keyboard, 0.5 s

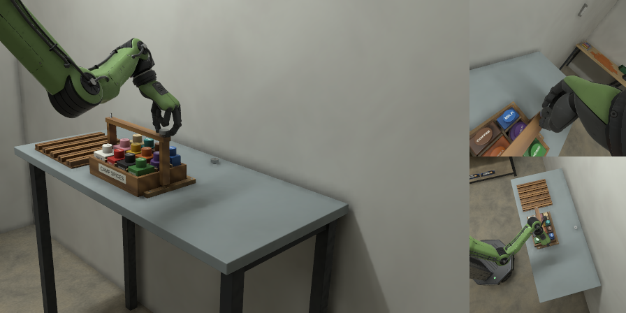R -180 376 1340, -7 99 12, 90 12 -43, 21, tips 15 27 125, 24 62 124, 6 64 124, -10 41 59. Base. Camera 557, 1 32 95, 100 -4 0

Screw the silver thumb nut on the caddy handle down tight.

> a1 w2 k7 q39 l7 z10 thumb 0 -6 0 index 0 6 0 middle 0 5 -1
